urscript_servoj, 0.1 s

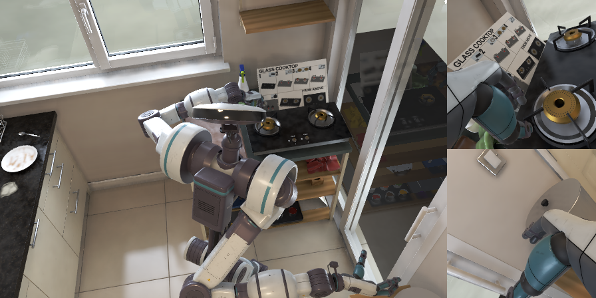R joints -40 -21 67 143 46 -17 89, 83 -616 249, 95 -27 -17, -29 -95 -12, 119, tips 21 -14 152, 30 130 154, 6 130 155. L joints 60 55 -48 111 45 -61 37, 722 237 164, 8 -9 -99, -97 22 -10, 36, tips 21 -30 153, 30 -86 155, 6 -87 155. Torso joints 513. Base. Camera -701 -526 1660, 54 39 -74, 51 -86 -8
servoj([-0.6997, -0.3647, 1.1635, 2.4929, 0.7986, -0.2947, 1.5528]) # right
rq_move(0) # right
set_thumb([0.021, -0.014, 0.152]) # right
set_index([0.030, 0.130, 0.154]) # right
set_middle([0.006, 0.130, 0.155]) # right
servoj([1.0532, 0.9601, -0.8377, 1.9450, 0.7894, -1.0649, 0.6490]) # left
rq_move(178) # left
set_thumb([0.021, -0.030, 0.153]) # left
set_index([0.030, -0.086, 0.155]) # left
set_middle([0.006, -0.087, 0.155]) # left
set_torso([0.513])
set_base([0.000, 0.000, 0.0000])

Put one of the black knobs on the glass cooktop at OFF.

servoj([-0.6987, -0.3643, 1.1641, 2.4930, 0.7982, -0.2959, 1.5534]) # right
set_thumb([0.021, -0.013, 0.152]) # right
servoj([1.0422, 1.0314, -0.8449, 1.9730, 0.8312, -0.9643, 0.4879]) # left
rq_move(147) # left
set_thumb([0.021, -0.023, 0.154]) # left
set_index([0.030, -0.093, 0.155]) # left
set_middle([0.006, -0.093, 0.155]) # left
set_base([0.000, 0.000, -0.0001])
